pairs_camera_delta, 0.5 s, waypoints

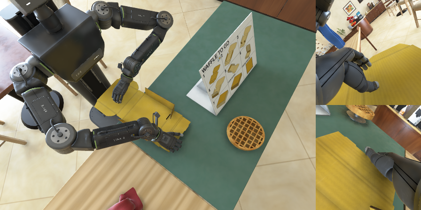R 65 170 815, 17 27 95, 87 42 -27, 0, tips 54 80 67, 20 68 88, 4 71 93, -11 66 89, -27 58 77. L -215 -45 922, -13 57 81, 55 -64 54, 39, tips 13 -13 104, 18 -65 105, 3 -64 105, -11 -65 102, -23 -67 92. Base. Camera 826, -8 -41 -91

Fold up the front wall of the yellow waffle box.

R: position x=+0 y=+0 z=+0 thumb thumb_x=+0 thumb_y=+0 thumb_z=+0 index index_x=+0 index_y=+1 index_z=+1 middle middle_x=+0 middle_y=+0 middle_z=+0 ring ring_x=+0 ring_y=+0 ring_z=+0 little little_x=+0 little_y=+1 little_z=+0 | L: position x=+103 y=+34 z=-27 rotation rx=+1.0 ry=-10.1 rz=-18.8 grip=-1 thumb thumb_x=+0 thumb_y=-1 thumb_z=+1 index index_x=+0 index_y=+0 index_z=+0 middle middle_x=+0 middle_y=+0 middle_z=+0 ring ring_x=+0 ring_y=+0 ring_z=+0 little little_x=+0 little_y=+0 little_z=+0 | base forward=+0 left=+0 turn_left=+0.0
